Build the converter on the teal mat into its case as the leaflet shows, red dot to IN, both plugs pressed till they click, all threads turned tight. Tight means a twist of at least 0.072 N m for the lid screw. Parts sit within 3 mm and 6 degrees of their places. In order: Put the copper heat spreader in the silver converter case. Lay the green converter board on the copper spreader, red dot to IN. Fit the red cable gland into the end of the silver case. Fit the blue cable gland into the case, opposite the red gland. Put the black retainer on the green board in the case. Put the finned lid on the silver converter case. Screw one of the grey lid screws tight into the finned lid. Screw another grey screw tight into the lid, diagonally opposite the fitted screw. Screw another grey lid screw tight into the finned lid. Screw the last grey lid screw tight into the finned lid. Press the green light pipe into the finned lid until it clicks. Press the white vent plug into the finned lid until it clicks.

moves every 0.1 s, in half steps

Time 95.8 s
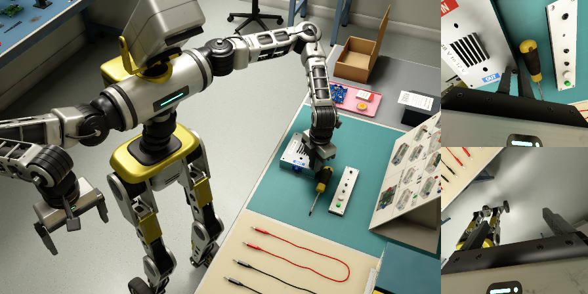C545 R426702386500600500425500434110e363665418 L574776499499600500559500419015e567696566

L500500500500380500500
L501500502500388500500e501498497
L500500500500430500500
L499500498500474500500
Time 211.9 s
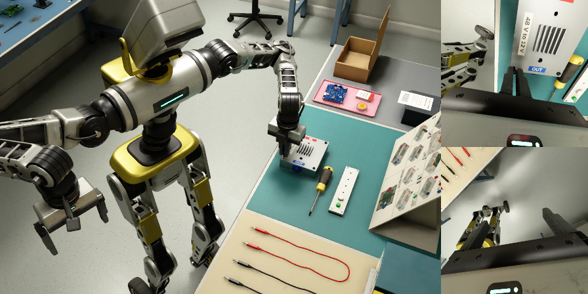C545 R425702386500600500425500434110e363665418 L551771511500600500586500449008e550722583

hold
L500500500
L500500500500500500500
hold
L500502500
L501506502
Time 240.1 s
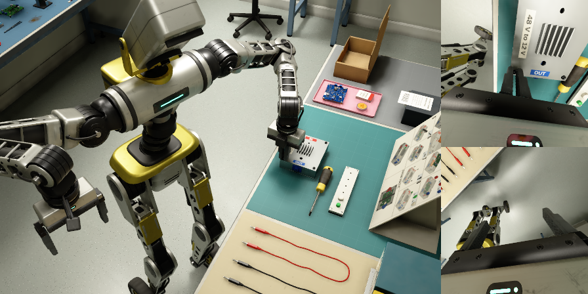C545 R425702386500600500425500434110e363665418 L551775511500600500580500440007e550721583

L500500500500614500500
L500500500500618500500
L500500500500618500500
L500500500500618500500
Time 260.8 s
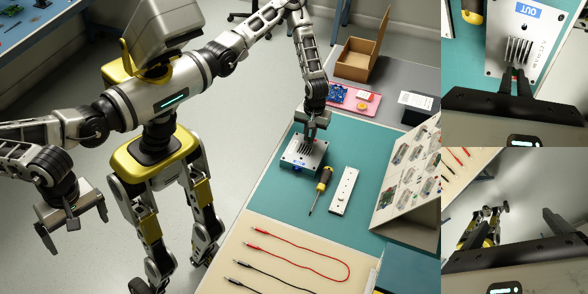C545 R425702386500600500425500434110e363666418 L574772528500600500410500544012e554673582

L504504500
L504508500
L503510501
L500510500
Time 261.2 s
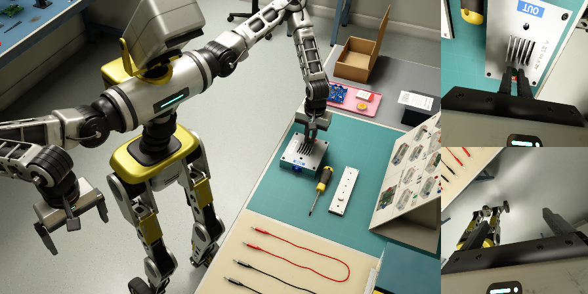C545 R426702386500600500425500434110e363666418 L574774528500600500410500544012e554675582

L500512500
L500510500
L500506500
hold
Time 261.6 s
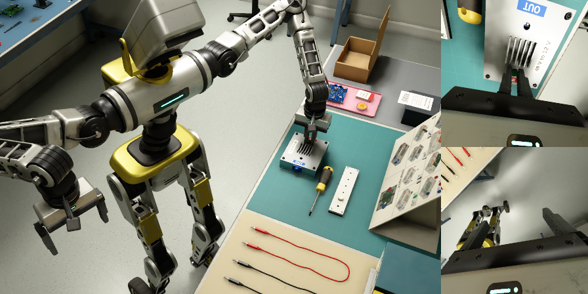C545 R426702386500600500425500434110e363666418 L574775528500600500410500544012e555676582

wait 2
L500502500
L500504500
L500508500
L500510500
L500514500
L500516500
L500518500
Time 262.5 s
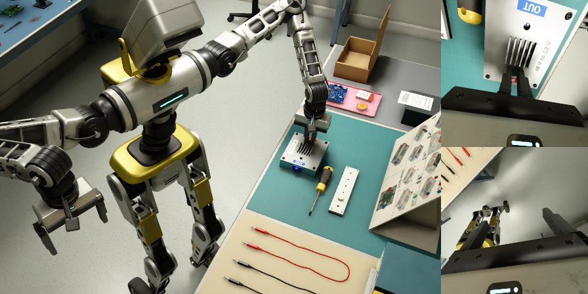C545 R425702386500600500425500434110e363666418 L574776528501600500410500544012e555677582

L500522500
L501524502
L501524502
L503502501
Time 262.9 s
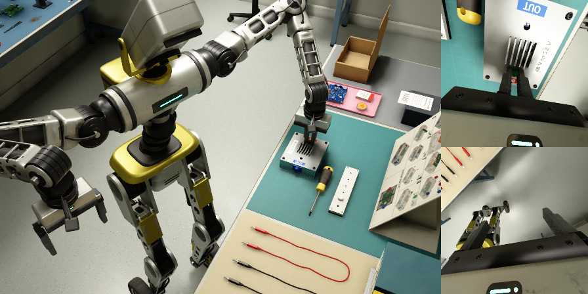C545 R425703386500600500425500434110e363666418 L574776528500600500410500544012e555678582

hold
hold
L502502499
hold
hold
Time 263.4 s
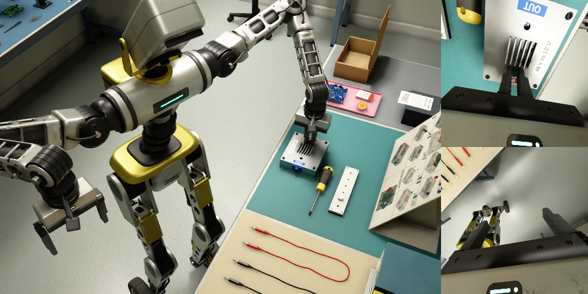C545 R425702386500600500425500434110e363666418 L574776528500600500410500544012e555677582

L500502500499500498510
L500502500499500498508
hold
hold
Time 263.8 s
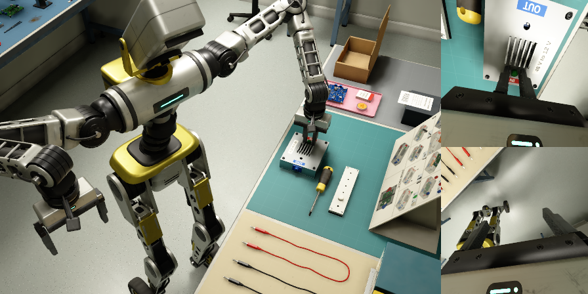C545 R425702386500600500425500434110e363666418 L574776528501600500410500544020e555677582

hold
hold
L502488499
L500476500
L500480500
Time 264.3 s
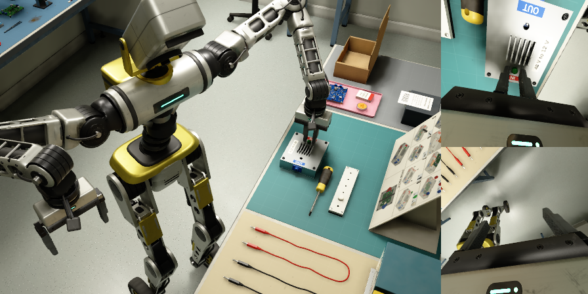C545 R426702386500600500425500434110e363666418 L574773528501600500410501544020e554675582

hold
hold
hold
L500500500500500500480
hold
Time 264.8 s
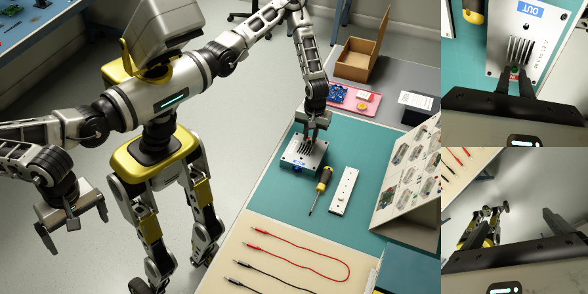C545 R426702386500600500425500434110e363666418 L574773528501600500410501544019e554674582

hold
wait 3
L500502500
L500506500
L500508500
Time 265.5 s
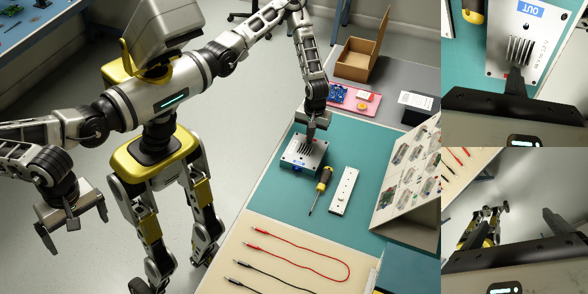C545 R425702386500600500425500434110e363666418 L574773528501600500410501544000e554674582

L500510500
L501512502
L501516502
L501520502
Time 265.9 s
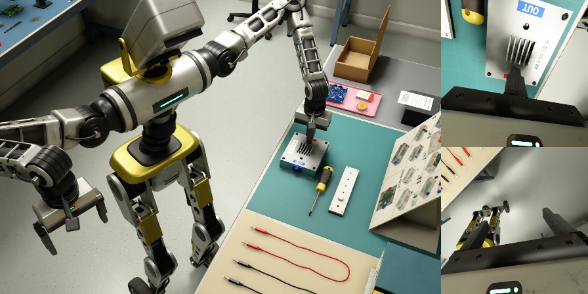C545 R425702386500600500425500434110e363666418 L574773528501600500410501544000e554675582

L501524502
L501528502
L501532502
L501534502
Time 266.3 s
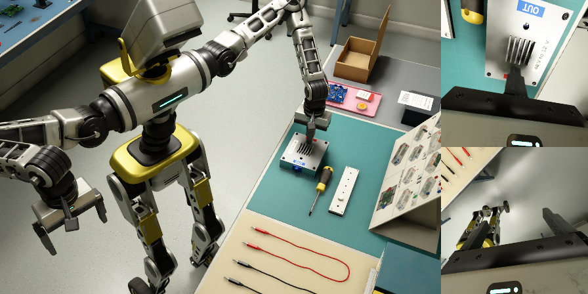C545 R425703386500600500425500434110e363666418 L574774528502600500410501544000e554675582

L503504501
hold
L502504499
hold
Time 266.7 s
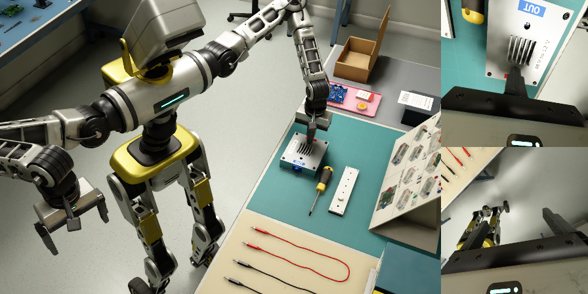C545 R425702386500600500425500434110e363666418 L575773529501600500410501544000e554675582

hold
hold
L498492501
L498480496
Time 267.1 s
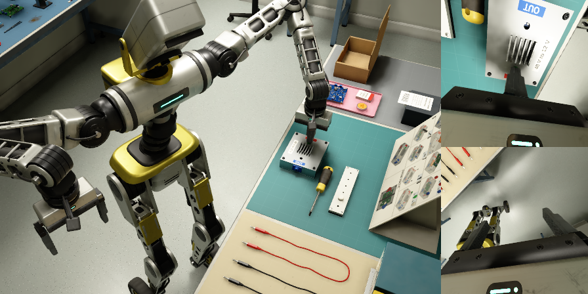C545 R426702386500600500425500434110e363666418 L574773529501600500410500544000e554674582

L507472479
L514472460501500502528
L518482445
L520492437
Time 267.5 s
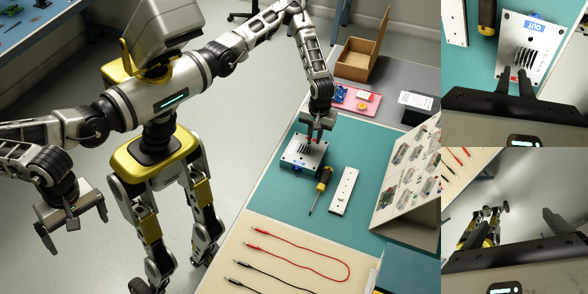C545 R425702386500600500425500434110e363666418 L577767521500600500410500544028e556681582

L522496436e515662490
L526498430e512670461
L527500418e517646425
L526506412500500500500e519610406
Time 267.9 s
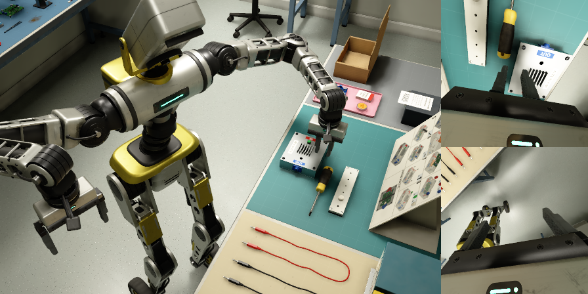C545 R426702386500600500425500434110e363666418 L582767505500600500410500543028e560715574

L528510406
L529512404
L529516404
L527522414
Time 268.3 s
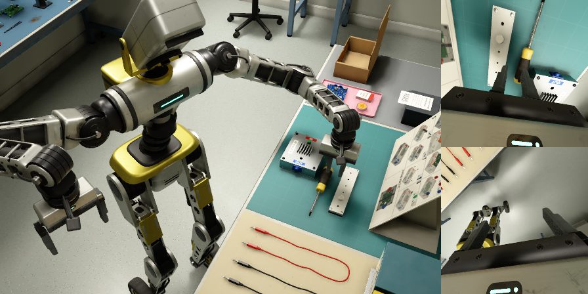C545 R426702386500600500425500434110e363666418 L589769485499600500410499543028e563728551

L525528423
L519528447
L508524471
L504516489
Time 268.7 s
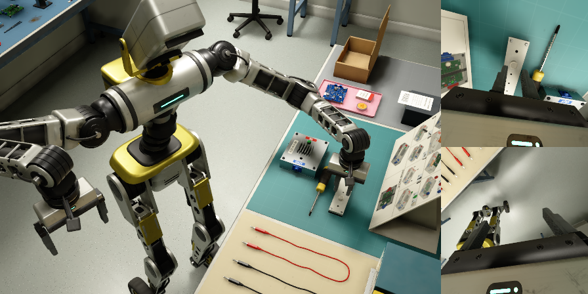C545 R426702386500600500425500434110e363666418 L592775473500600500410499544028e563731538

hold
L500502500498500501500
hold
hold
